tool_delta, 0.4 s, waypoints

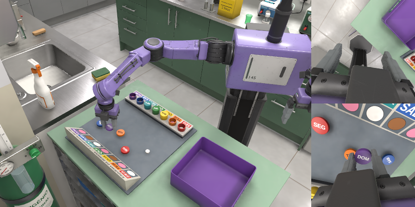R -198 879 817, 0 100 0, -98 0 19, 37. L 501 640 626, 0 100 0, -98 0 17, 94. Base. Camera 1845, 1 67 74, 100 -1 0

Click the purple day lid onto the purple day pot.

R327474487500499478492 L499500500500500500500 B500500500
